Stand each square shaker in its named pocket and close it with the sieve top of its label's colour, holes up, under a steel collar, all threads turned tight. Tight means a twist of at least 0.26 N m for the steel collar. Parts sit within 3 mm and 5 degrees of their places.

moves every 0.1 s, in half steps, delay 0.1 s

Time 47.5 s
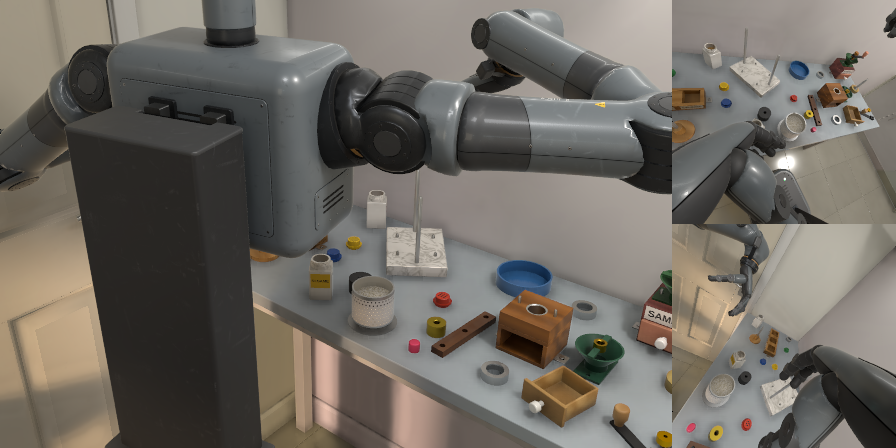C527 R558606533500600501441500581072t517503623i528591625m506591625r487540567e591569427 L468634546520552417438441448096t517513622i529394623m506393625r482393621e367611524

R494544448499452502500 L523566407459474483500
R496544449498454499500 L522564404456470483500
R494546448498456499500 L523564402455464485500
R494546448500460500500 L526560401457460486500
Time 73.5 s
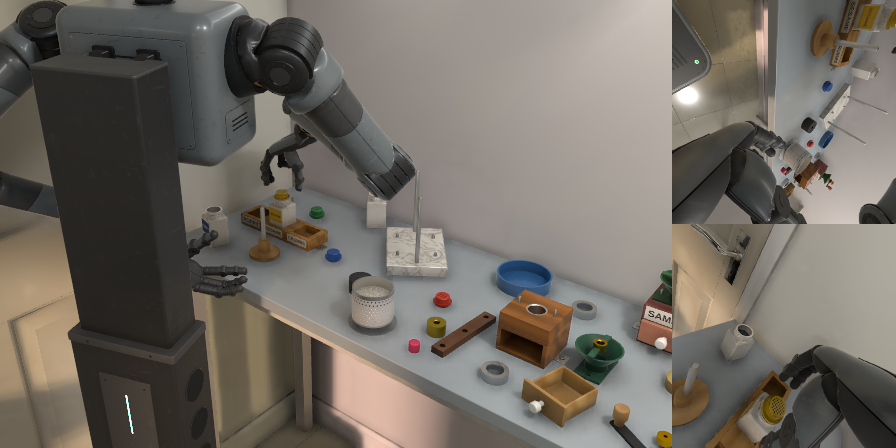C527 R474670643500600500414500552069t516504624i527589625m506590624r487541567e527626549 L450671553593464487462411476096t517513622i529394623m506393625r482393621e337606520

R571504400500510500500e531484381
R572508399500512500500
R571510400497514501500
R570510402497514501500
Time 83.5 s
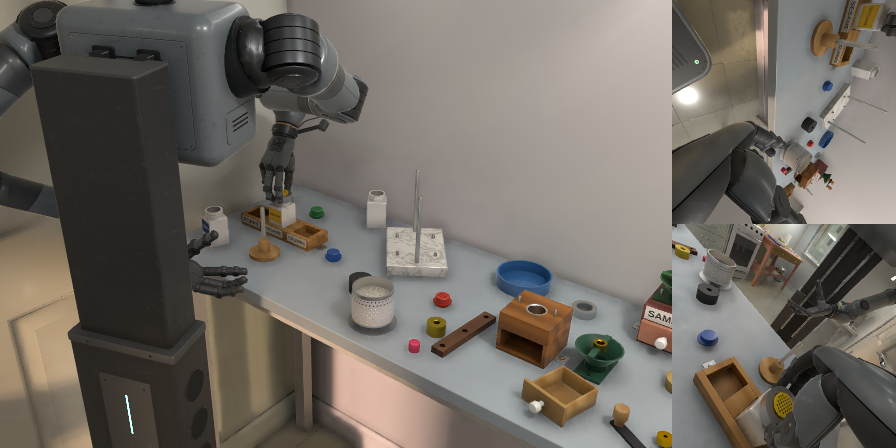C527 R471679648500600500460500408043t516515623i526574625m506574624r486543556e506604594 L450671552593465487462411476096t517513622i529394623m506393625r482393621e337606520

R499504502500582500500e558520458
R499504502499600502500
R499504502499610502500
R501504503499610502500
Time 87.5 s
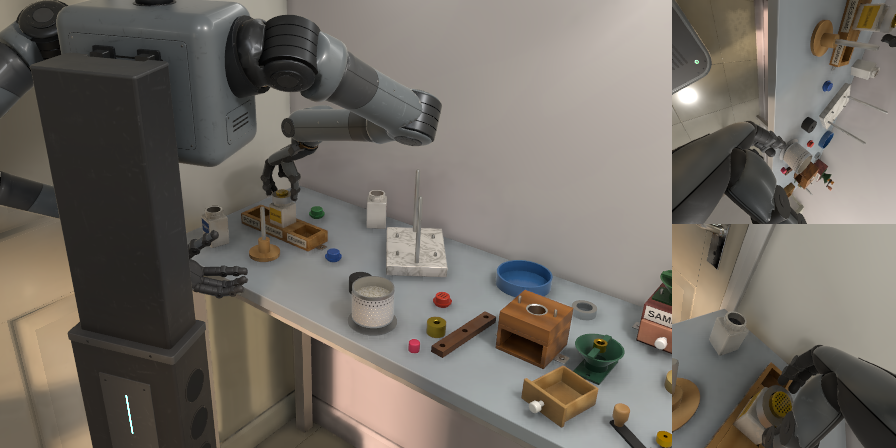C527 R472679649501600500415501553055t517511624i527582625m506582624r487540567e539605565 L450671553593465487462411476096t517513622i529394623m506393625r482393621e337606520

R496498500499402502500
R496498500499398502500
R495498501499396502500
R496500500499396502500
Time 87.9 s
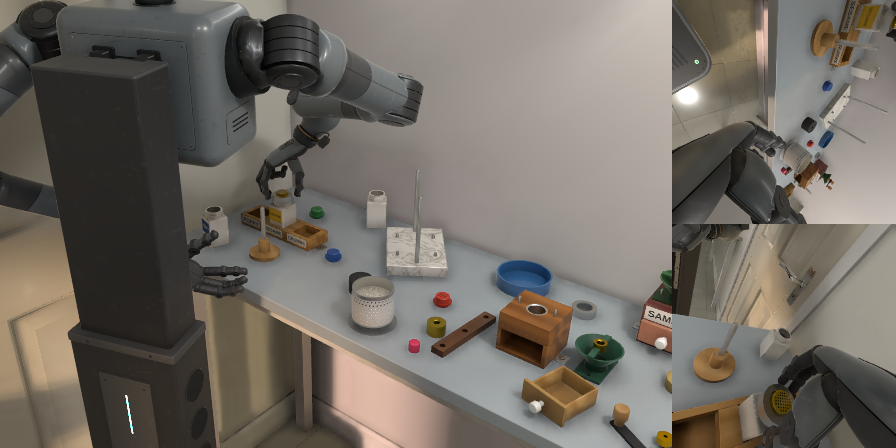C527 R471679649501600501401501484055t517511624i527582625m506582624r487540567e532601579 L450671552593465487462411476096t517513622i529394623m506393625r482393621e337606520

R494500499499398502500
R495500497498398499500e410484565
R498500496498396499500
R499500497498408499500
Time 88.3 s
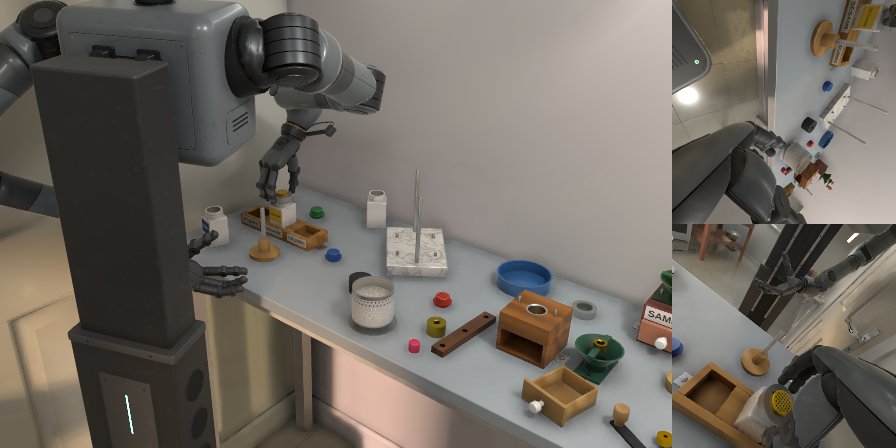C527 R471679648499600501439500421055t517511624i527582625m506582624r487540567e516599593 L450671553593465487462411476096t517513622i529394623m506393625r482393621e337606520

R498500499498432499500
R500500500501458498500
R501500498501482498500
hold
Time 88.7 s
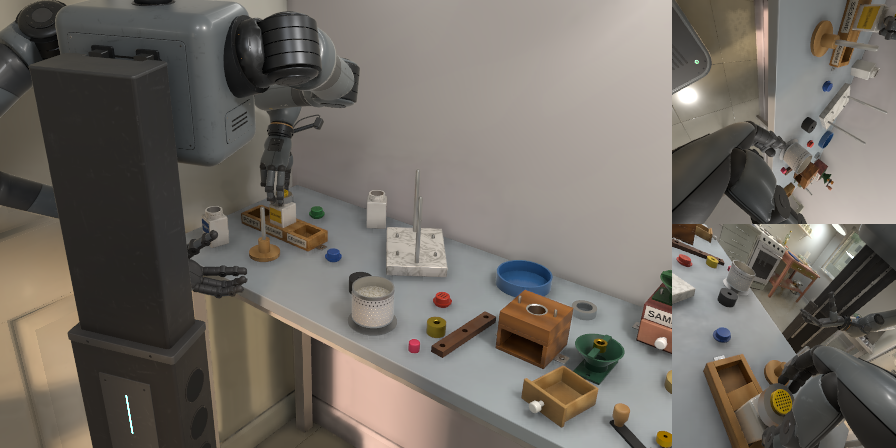C527 R471679648500600500478500402055t517511624i527582625m506582624r487540567e504598599 L450671553593464487462411476096t517513622i529394623m506393625r482393621e337606520

hold
hold
R500500500498502499500t500505500i500496500m500495501
R500500500500504500500m500495501
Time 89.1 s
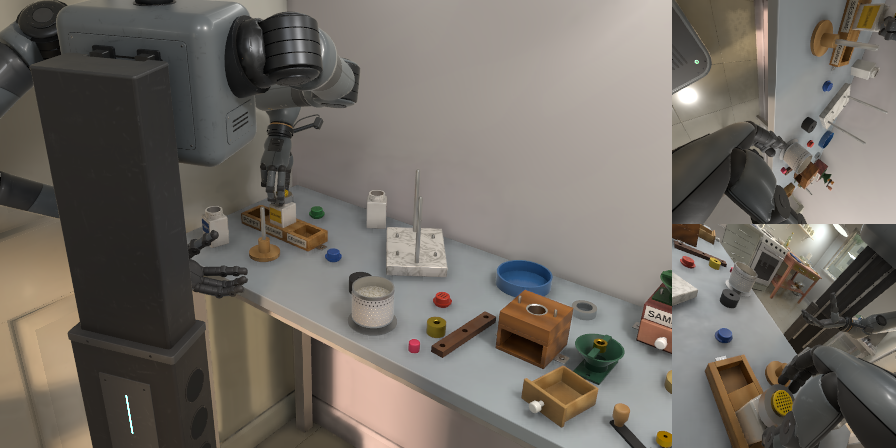C527 R471679648500600500478500402054t517511624i527582625m506582624r487540567e504598599 L450671553593465487462411476096t517513622i529394623m506393625r482393621e337606520

R498500499500506500500i500495500m500495500
R501500498500512500500t500504500i500495500m500494500
R501500498500532500500t500499500i499494500m500494500
R500500500500556500500i500498500m500499500e541502485
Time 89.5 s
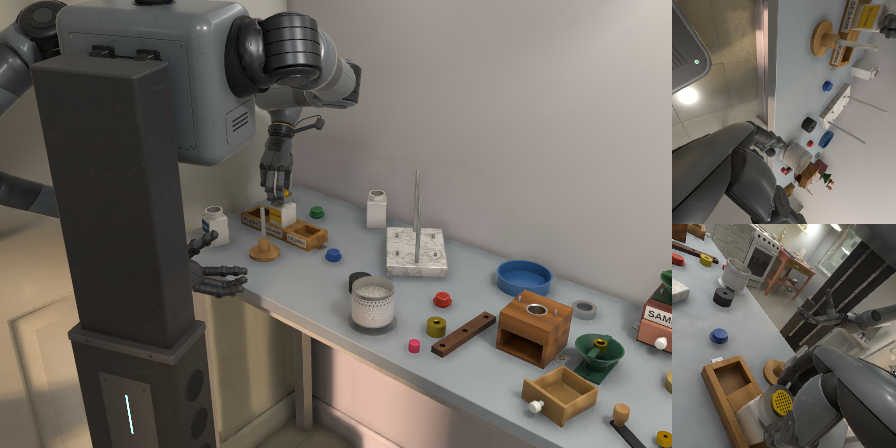C527 R471679648500600500471500404045t516515624i526577625m506575625r487540567e504598598 L450671553593465487462411476096t517513622i529394623m506393625r482393621e337606520

R502500501500580500500t501505499i500498499m500499499r500500499
R501502503500598500500t502511499i500497499m500499499r500500497
R503502502500606500500t502513498i500495499m500496498e587514440
R503500499500608500500t502511499r500500497
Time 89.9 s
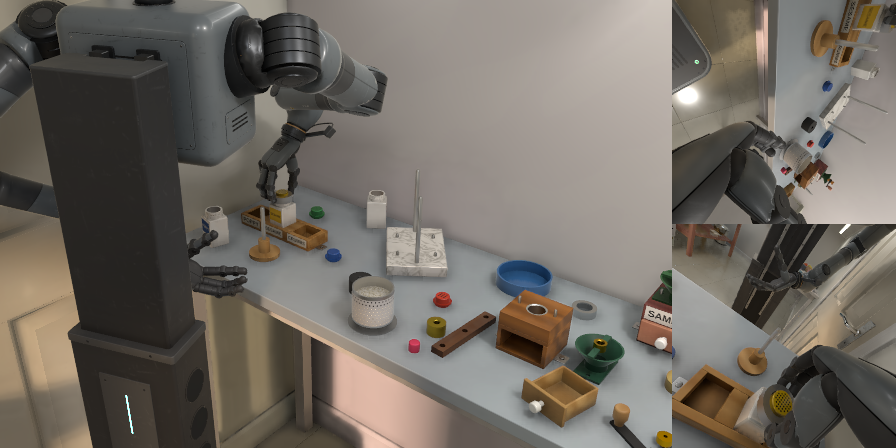C527 R470679649501600500421501439043t516515624i526576625m506574625r487540565e517600592 L450671553593465487462411476096t517513622i529394623m506393625r482393621e337606520

R503500499500608500500t502511499i499493499m500495499r500500497
R502500501500608500500r500500497e573500427
R503500499500600500500r500500497
R501502498502594501500r500500497e538522427
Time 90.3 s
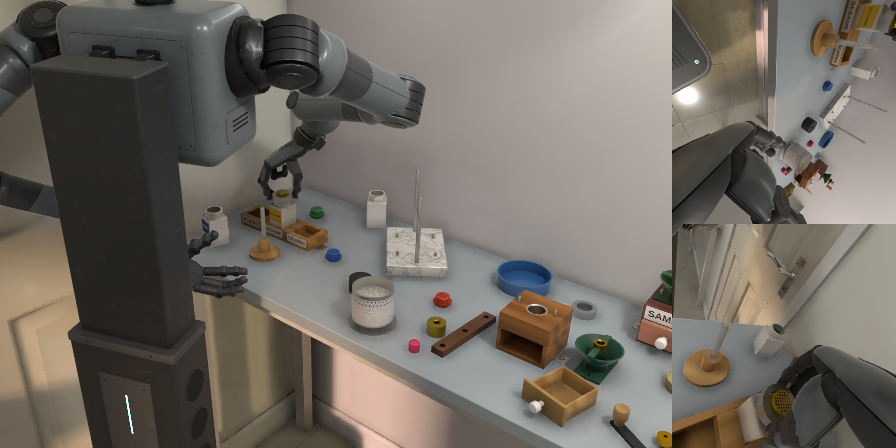C527 R471680649501600499401502514043t516516624i526577625m506574624r487540561e533601577 L450671552593465487462411476096t517513622i529394623m506393625r482393621e337606520

R501502498502590501500e520544423
R499500497502590501500r500501497
R499500497502592501500
R497500498502598501500
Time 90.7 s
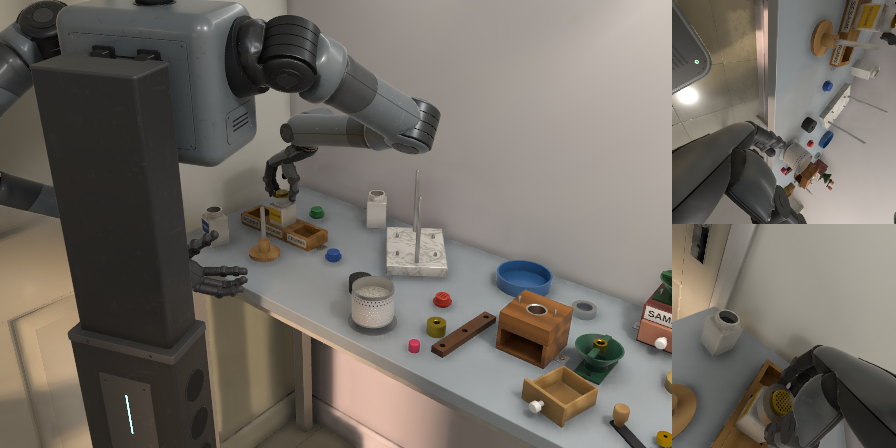C527 R472680649500600499431501573043t516516624i526576625m506573624r487541558e539608562 L450671553593465487462411476096t517513622i529394623m506393625r482393621e337606520

R498500499501604498500r500501499
R500500500501608498500
R500502500501610498500
R501500498499610497500
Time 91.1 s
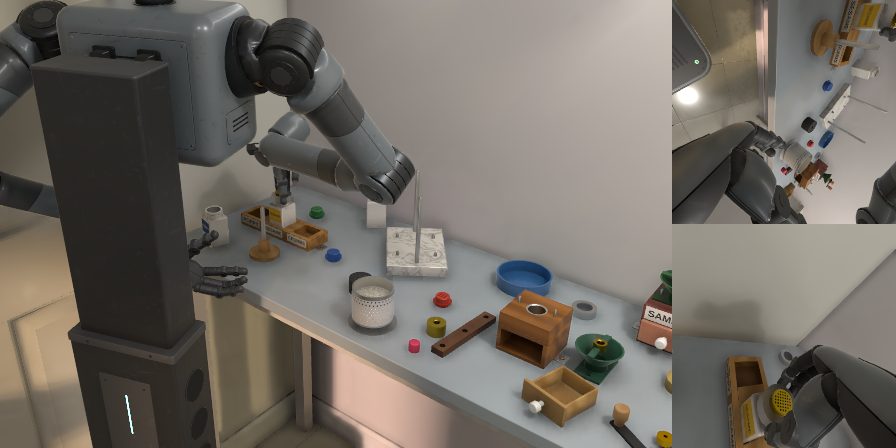C527 R472680648499600499501501600043t516516624i526576625m506573624r487542557e525627549 L450671552593465487462411476096t517513622i529394623m506393625r482393621e337606520

R499500497499602497500
R498500499500580496500e421524520
R498500499500552496500
R500500500501526498500
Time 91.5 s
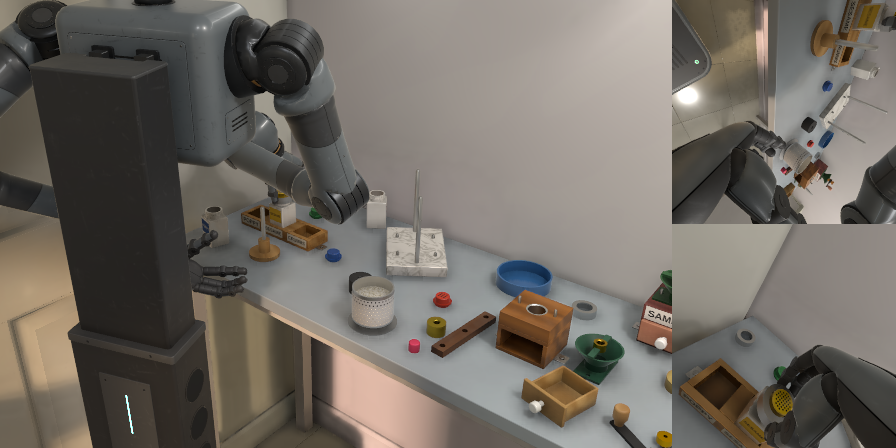C527 R471680648500600500562500579043t516516624i526576625m506573624r487542557e505637550 L450671552593465487462411476096t517513622i529394623m506393625r482393621e337606520

hold
hold
hold
R499500502498498499500t502510499i500494499m500497499r500501500
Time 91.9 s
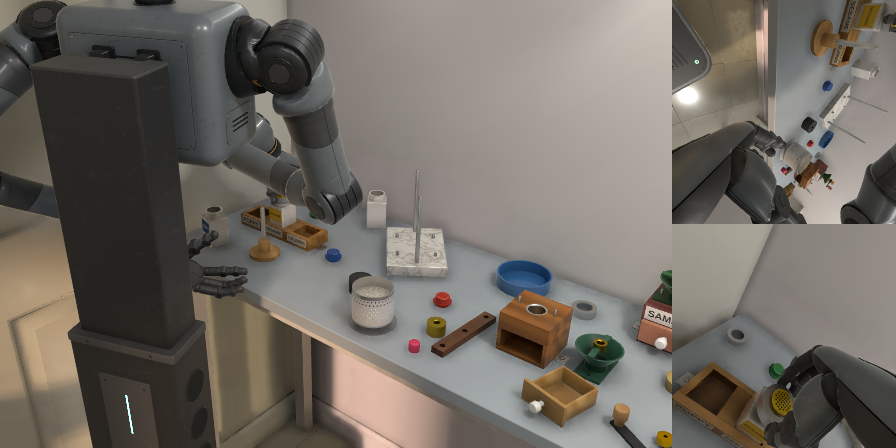C527 R472680648500600500567500574043t516516624i526576625m506573624r487542557e502637551 L450671552593465487462411476096t517513622i529394623m506393625r482393621e337606520

R499500502498496499500t501504500i500498500m500499500
R499500502500494500500t500499500i500501500m500501500r500499500
R499498502500488500500r500499500
R499498502500468500500t500498500i500502500m500502500
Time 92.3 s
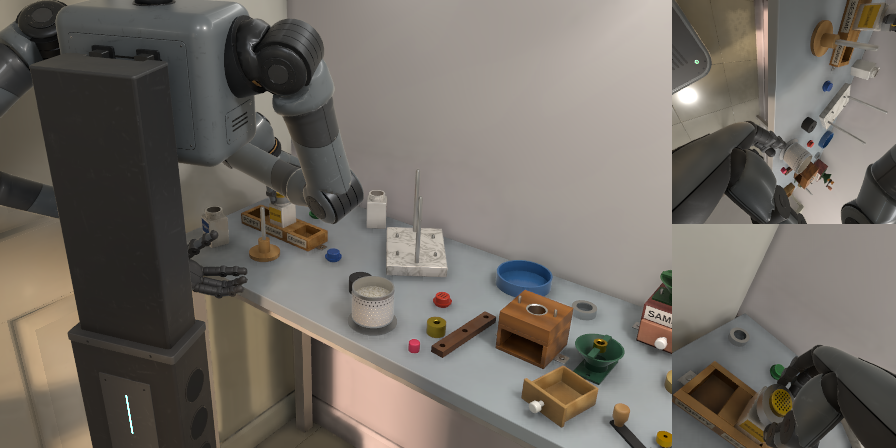C527 R471680648500600500564500577045t517514624i526577625m506574625r487542557e502637551 L450671553593465487462411476096t517513622i529394623m506393625r482393621e337606520

R499498502502444501500t500498500i500502500m500502500
R502498501502418501500t500496500i500504500m500505500e584470485
R502496501500400500500m500507500r500499505
R500496500499392502500t500498500m500505500r500498506
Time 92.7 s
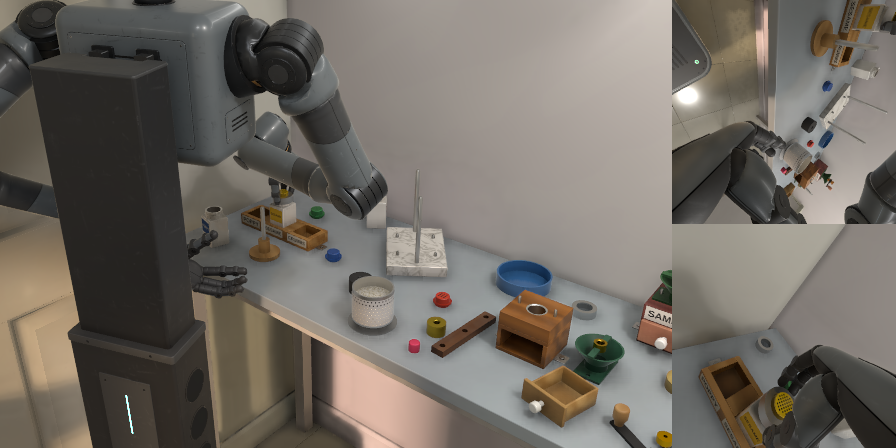C527 R471679648501600500522500598052t517511624i527581625m506578625r487542557e513634548 L450671552593465487462411476096t517513622i529394623m506393625r482393621e337606520

R499498502501392503500t500501500r500498506e598424528
R499498502501396503500t500501500r500500505
R499498502499402502500r500500504
R499498502499406502500
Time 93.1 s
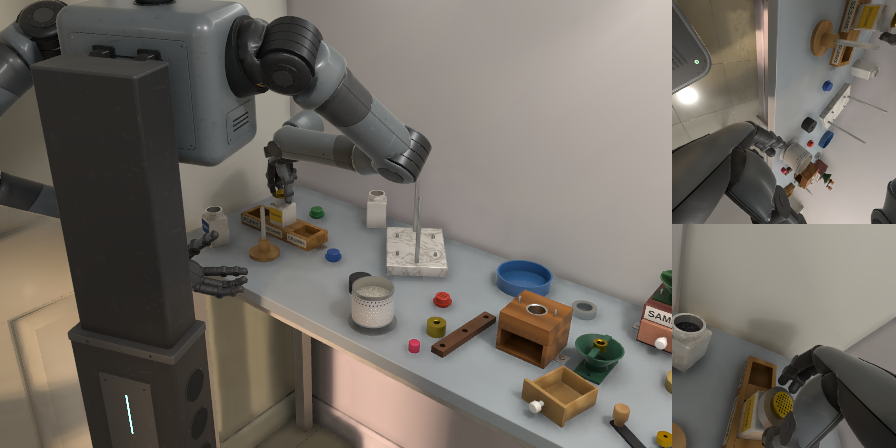C527 R471679649501600500447501585054t517511624i527582625m506582625r487540564e533619554 L450671552593465487462411476096t517513622i529394623m506393625r482393621e337606520

R501500503499410502500e521420578
R503500502499410502500r500500501
R499500502499406502500
R496498500498404503500
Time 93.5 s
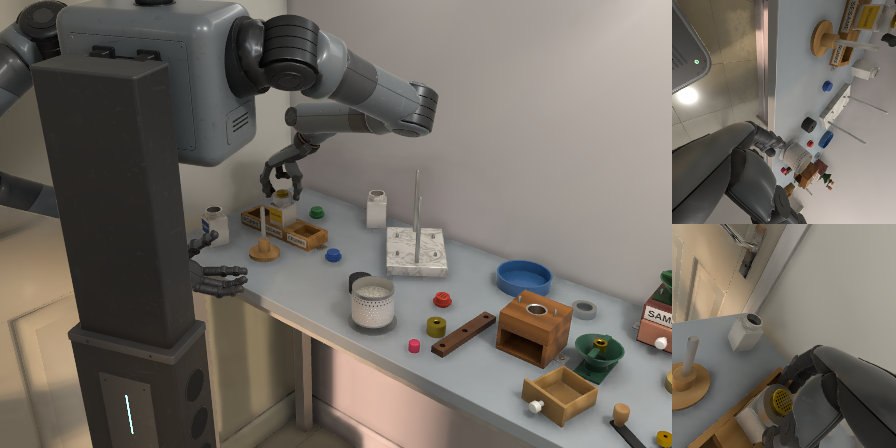C527 R472679649501600501405501533054t517511624i527582625m506582625r487540566e539603569 L450671553593465487462411476096t517513622i529394623m506393625r482393621e337606520

R494500499498398503500
R494500499499396502500
R495500497499414502500
R497500498498440499500
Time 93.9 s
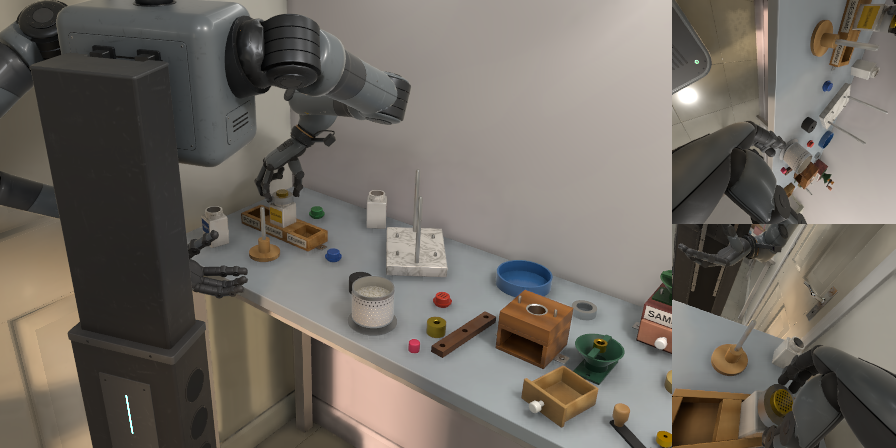C527 R471680649499600501408500461054t517511624i527582625m506582625r487540567e527601584 L450671553593465487462411476096t517513622i529394623m506393625r482393621e337606520

R499500497498468499500
hold
hold
hold
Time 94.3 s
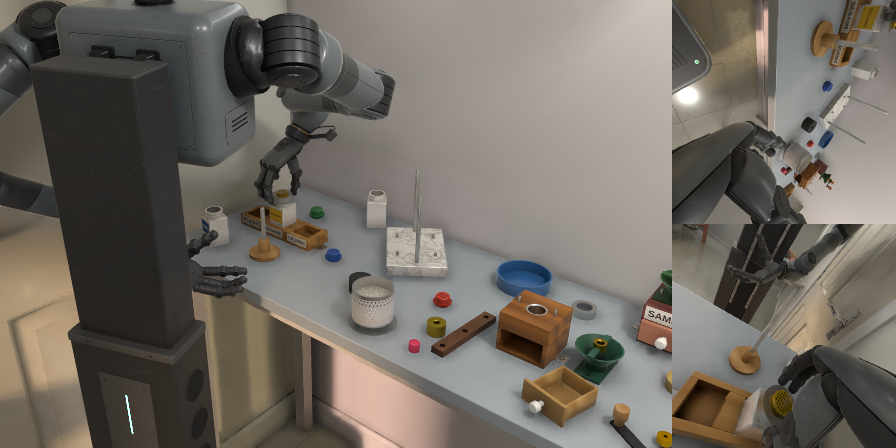C527 R471680648499600500418500443054t517511624i527582625m506582625r487540567e520601589 L450671553593465487462411476096t517513622i529394623m506393625r482393621e337606520

R500500500500502500500t500503500i500497500m500497500
R502500501500506500500t500505500i500495500m500495500
R502500501500508500500m500495500
R503500499500512500500t500504500i500495500m500495500
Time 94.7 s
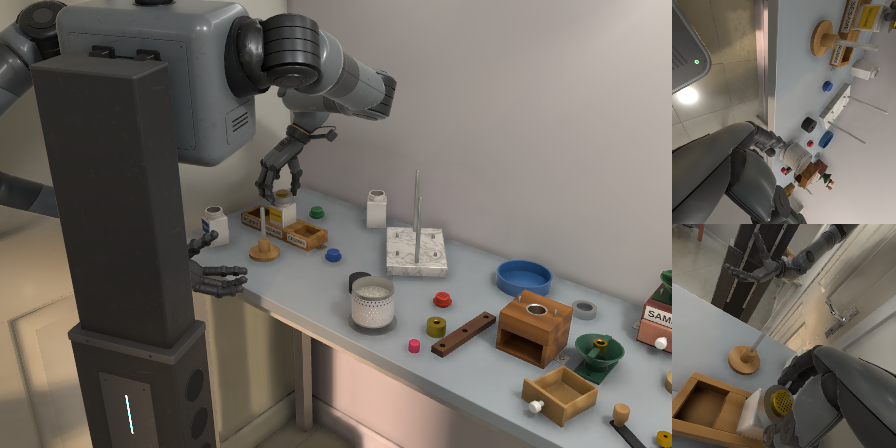C527 R471680649500600500416500446048t517514624i526579625m506578625r487540567e521601589 L450671553593465487462411476096t517513622i529394623m506393625r482393621e337606520

R503500499498532499500t500499500i500495500m500495500
R502500501498554499500i500500499m500495500e542500464
R502500501501578498500t501502500i500499500m500499500
R502502501501594498500t501508499i500498500m500500499r500500498
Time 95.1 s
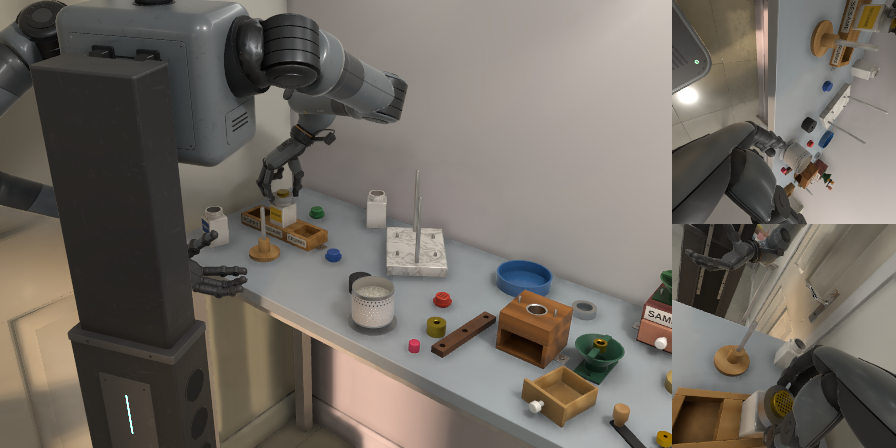C527 R471680649500600499404500473046t516513624i526576624m506574625r487540567e526601585 L450671553593465487462411476096t517513622i529394623m506393625r482393621e337606520

R503502499500600500500r500500497
R501500498500598500500i500496499m500498499e545516429
R501500498502594501500m500497500r500500497e526534425
R498498499502592501500t501504500i500495500r500500497
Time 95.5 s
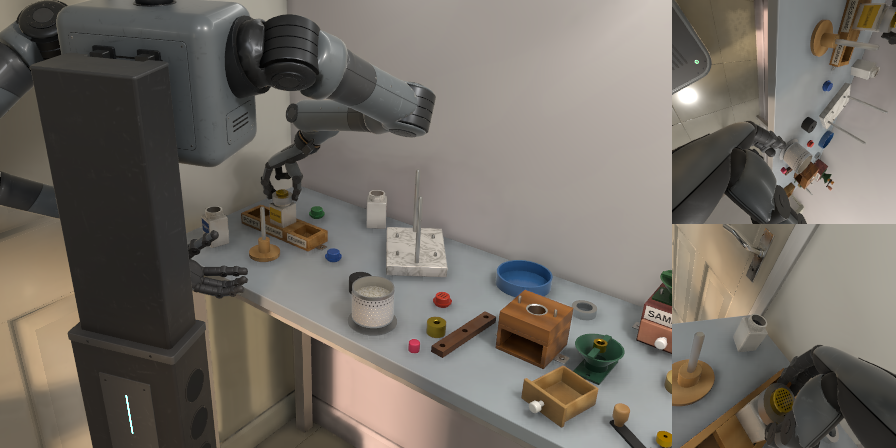C527 R472680649501600499410501543044t516516623i526578625m506575624r487540564e537603571 L450671553593465487462411476096t517513622i529394623m506393625r482393621e337606520

R498498499502594501500
R497498501503600499500
R498500499501604498500t502506499r500501498
R498500499501606498500
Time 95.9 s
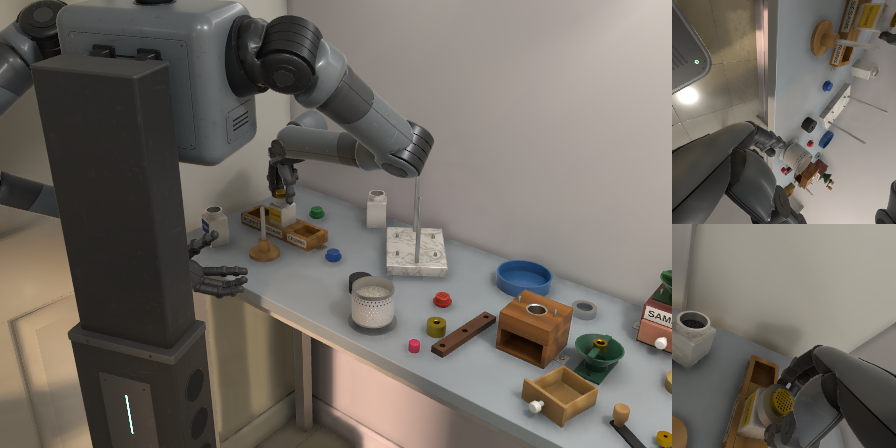C527 R472680649500600499459501591044t516515624i526576625m506574625r487540561e534617555 L450671553593465487462411476096t517513622i529394623m506393625r482393621e337605520

R500500500501608498500
R500500500501608498500
R500500500499592497500
R498500499499570497500
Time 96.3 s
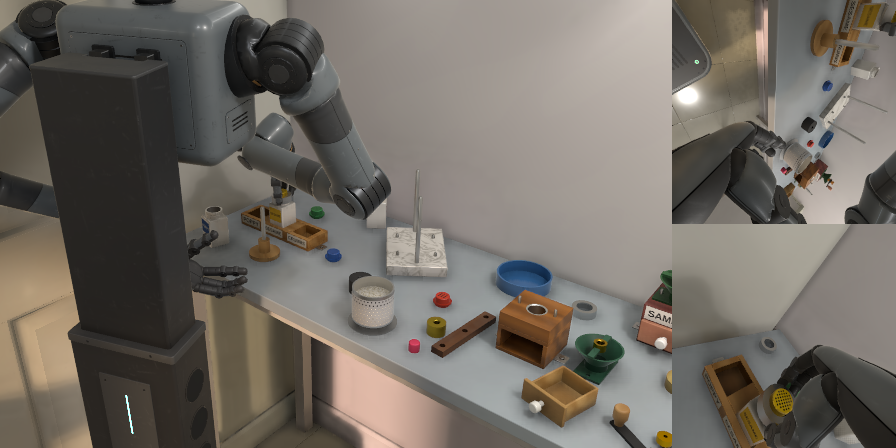C527 R471680648499600500535501594044t516515623i526577625m506574625r487541560e514633547 L450671552593465487462411476096t517513622i529394623m506393625r482393621e337605520

R498500499499544497500
R500500500499520497500
hold
hold
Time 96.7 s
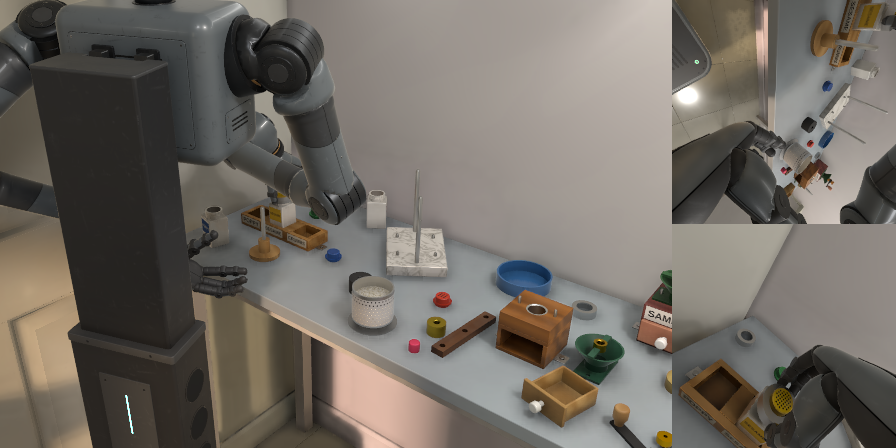C527 R471680648500600500559500581044t516515623i526577625m506574625r487541560e503637549 L450671553593465487462411476096t517513622i529394623m506393625r482393621e337605520

hold
R500498500500498500500t500503500i500498500m500499500
R498498499500494500500t499500500i500499500m500499500
R498498499500494500500t500499500i500501500m500501500
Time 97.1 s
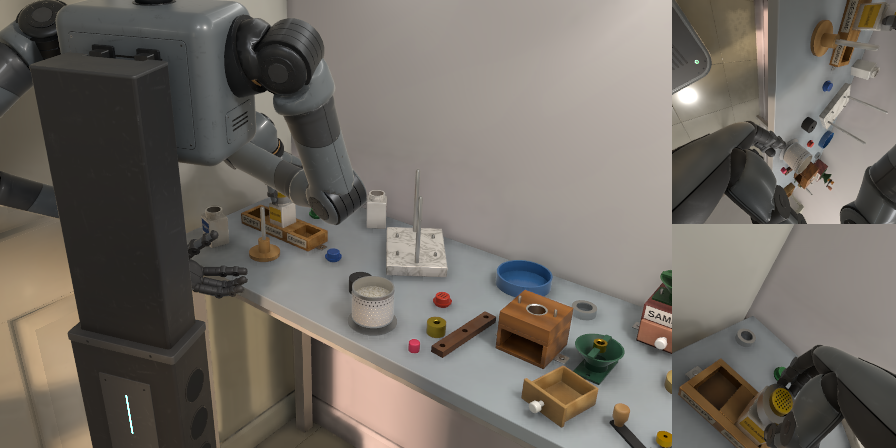C527 R471680648500600500558500582044t516515623i526577625m506574625r487541560e503637550 L450671553593465487462411476096t517513622i529394623m506393625r482393621e337605520

R499498497500490500500t500498500i500502500m500502500e517496499
R501496498502470501500t500498500i500503500m500503500e538490495
R500496500502446501500t500497500i500503500m500503500
R500496500500422500500t500497500i500504500m500504500
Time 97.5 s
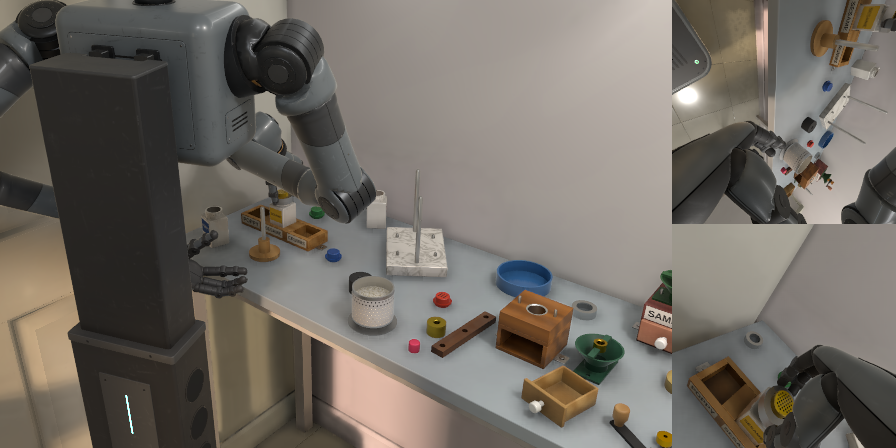C527 R471679648500600500543500590049t516513623i526579625m506577625r487541560e508636549 L450671553593465487462411476096t517513622i529394623m506393625r482393621e337606520

R502496501500404500500t500499500m500504500r500500501
R501496503499396502500t501500500m500504500r500499504e601434518
R501498503501394503500r500499505
R501500503501400503500i500500499r500500505
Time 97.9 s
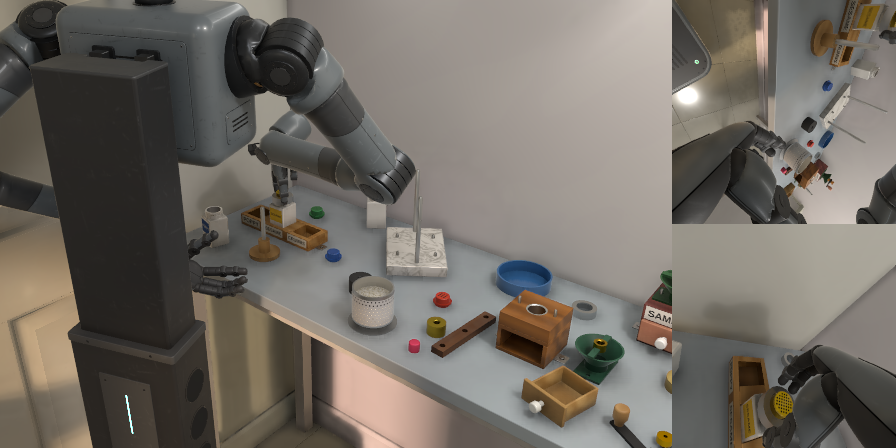C527 R471679648501600500474501597055t516511623i527583625m506581625r487540562e526627549 L450671552593465487462411476096t517513622i529394623m506393625r482393621e337606520

R501500503501404503500r500500503
R501502503499406502500r500500502
R502504504499408502500
R501502503499418502500
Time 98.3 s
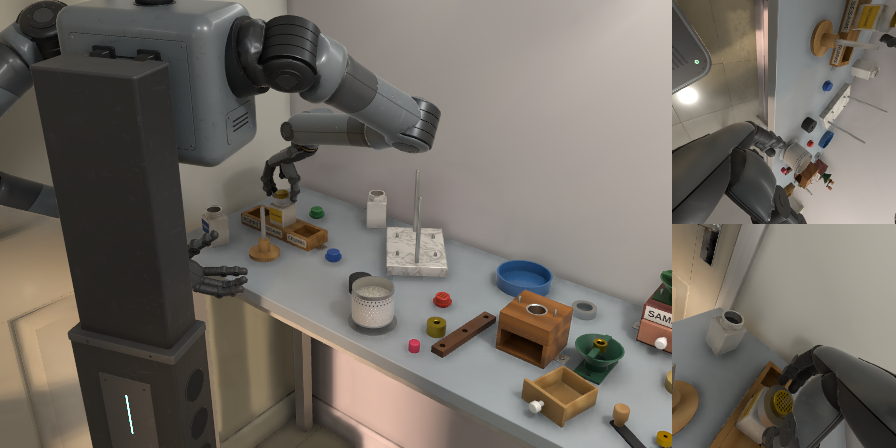C527 R472680649501600500417501556055t517511623i527582624m506582625r487540566e539608563 L450671552593465487462411476096t517513622i529394623m506393625r482393621e337606520

R497500501499434502500
R497500498499458502500
R498498499499482502500
hold
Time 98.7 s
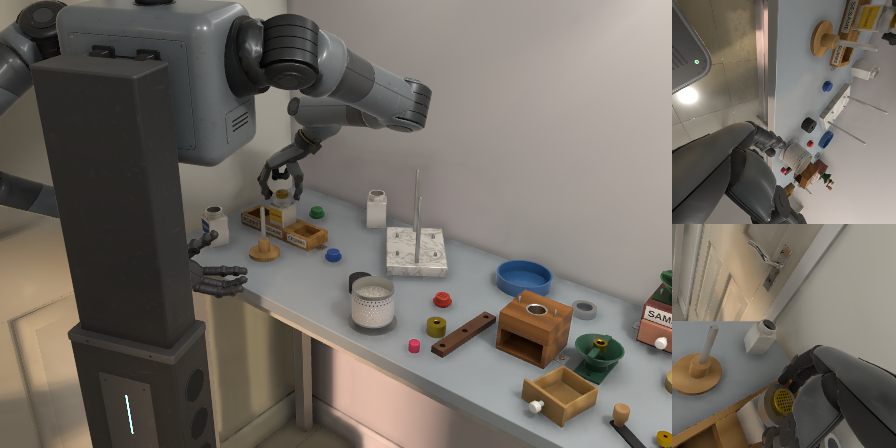C527 R471680649500600500402500518055t517511623i527582624m506582625r487540566e536602573 L450671553593465487462411476096t517513622i529394623m506393625r482393621e337606520

hold
hold
hold
R498500499500502500500t500503500i500497500m500497499
R498502499500504500500t500506500i499495500m500495499
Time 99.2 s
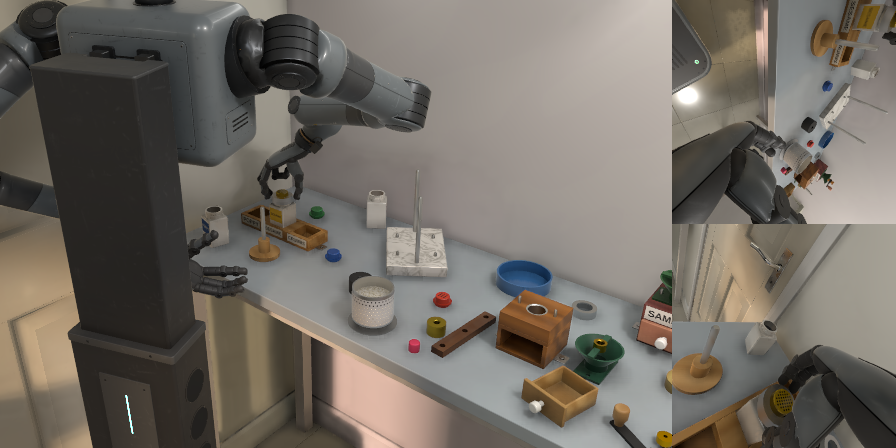C527 R471680649500600500402500518055t517511623i527582624m506582625r487540566e536602574 L450671553593465487462411476096t517513622i529394623m506393625r482393621e337606520

R499502497500508500500
R501500498500512500500t500500501i500495500m500495500
R500500500500530500500t500498500i500496500m500496500
R500502500499552497500i500501500m500496500
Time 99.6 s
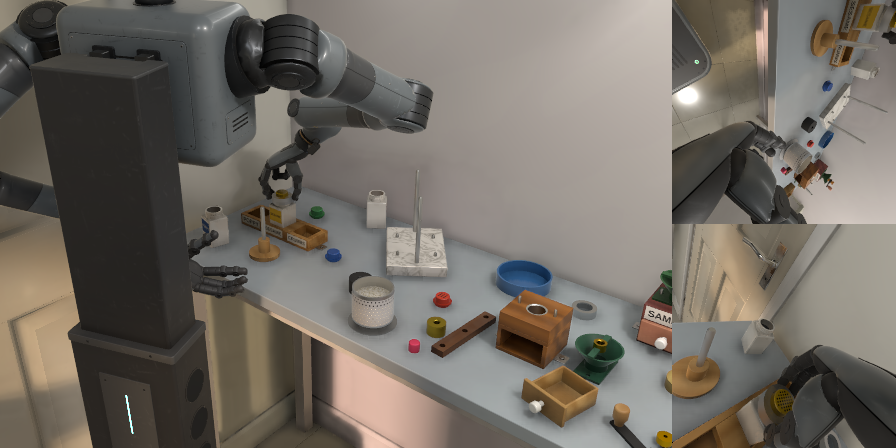C527 R471680649500600500403500526046t517514624i526577624m506576624r487540566e537602573 L450671553593465487462411476096t517513622i529394623m506393625r482393621e337606520

R501500498499570497500m500496500e515522451
R501498498500580500500t500502500i500499500m500500501
R499498497502588501500t501507500i500496500m500499500r500500499
R499500497502596501500r500500497
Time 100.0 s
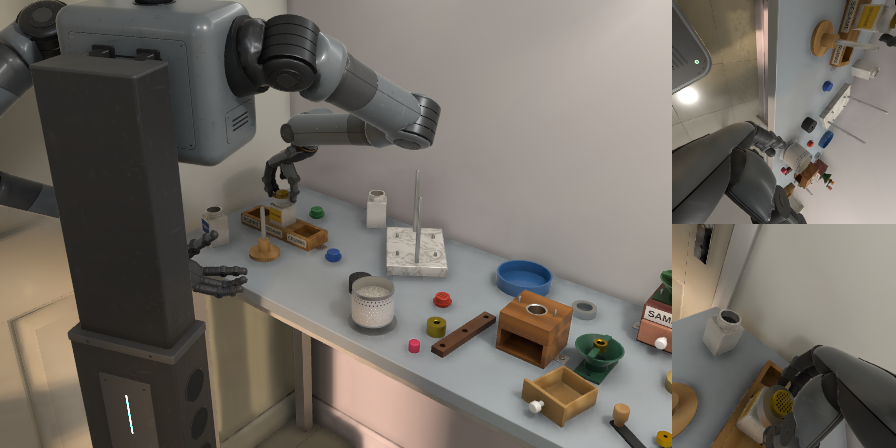C527 R472680649500600499430501571046t516513623i526577624m506574625r487540566e539606563 L450671553593465487462411476096t517513622i529394623m506393625r482393621e337606520

R498500499501600498500i500497500m500497499
R500500500501602498500i500497500m500496499r500500497
R501500498501604498500r500500497
R503500499499604497500
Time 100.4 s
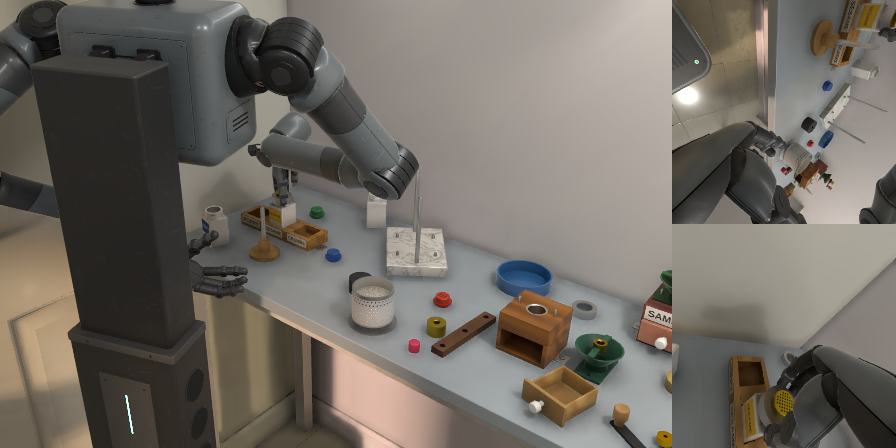C527 R471680648499600499496501600044t516515624i526576625m506575625r487540563e527625550 L450671552593465487462411476096t517513622i529394623m506393625r482393621e337606520

R501500498499590497500
R501500498499566497500r500501498
R501500498499540497500
hold
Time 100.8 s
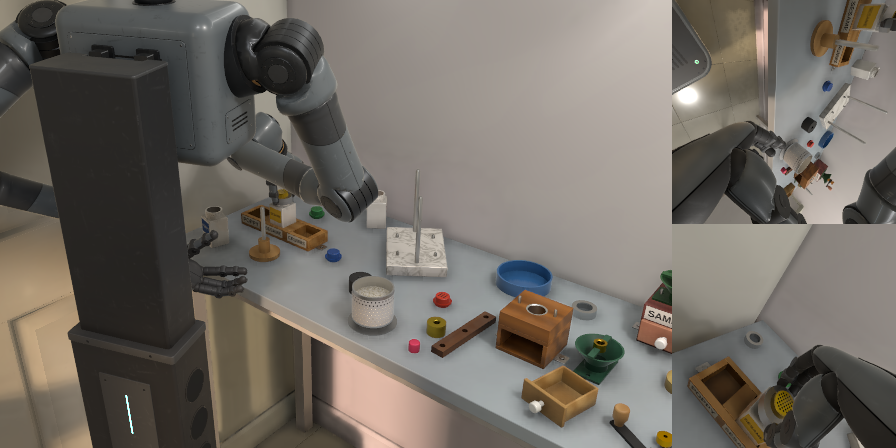C527 R471680648499600500551500586044t516515624i526576625m506575625r487541560e509636549 L450671553593465487462411476096t517513622i529394623m506393625r482393621e337606520

R501500498501504498500
hold
hold
hold
R500500500498504499500t501513498i500493499m500493498
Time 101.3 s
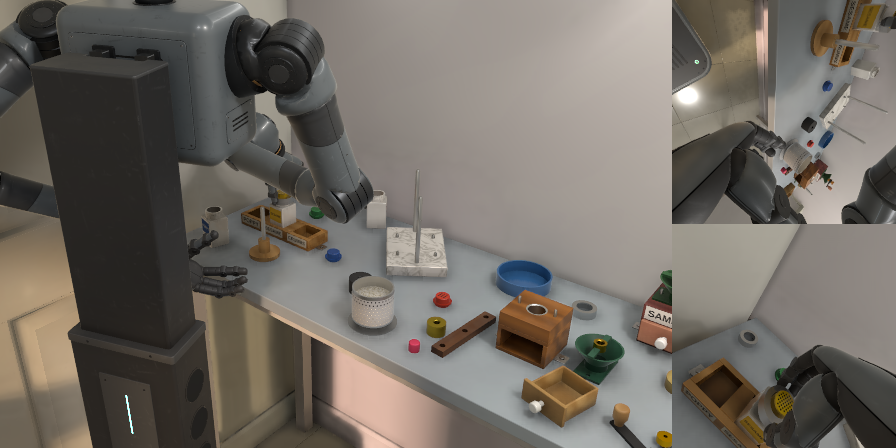C527 R471680648500600500555500584044t517515624i526576625m506574625r487541560e506636549 L450671552593465487462411476096t517513622i529394623m506393625r482393621e337606520

R500500500498522499500t501524496i499488498m500488497e483504513
R498500499500540500500t502532492i499484497m500485495r500501499
R498498499500544500500m500485495r500501498
R500500500500538500500t504533491i499483496m500483494
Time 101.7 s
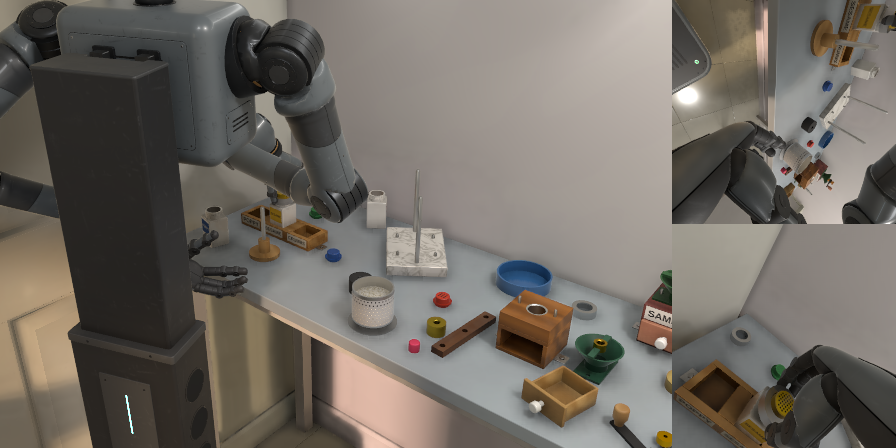C527 R471680648500600500567500575042t515516624i526575625m506574625r487541559e503637551 L450671553593465487462411476096t517513622i529394623m506393625r482393621e337606520

R500500500500524500500t504529493i499484497m500484495r500501498
Rt504523495i499488497m500487496
hold
hold
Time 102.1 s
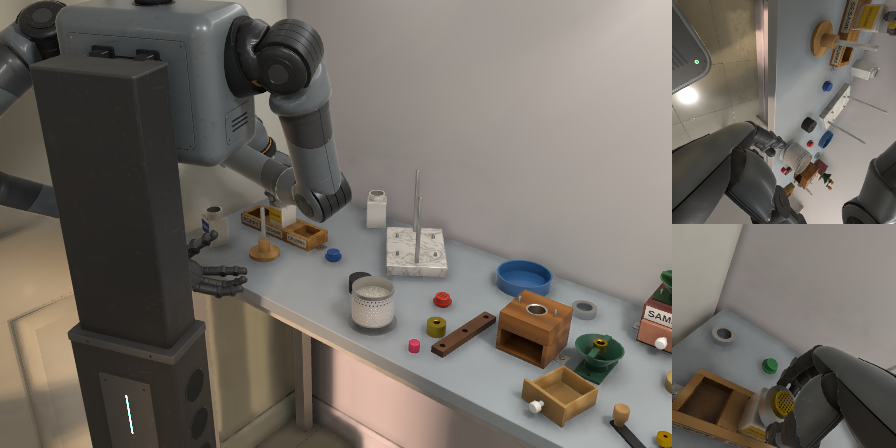C527 R471680648500600500579500561042t515516624i526575625m506574625r486543557e497638553 L450671553593465487462411476096t517513622i529394623m506393625r482393621e337606520

Ri499488498
hold
Rt503523496m500488497
Rt501511499i500494499m500494499
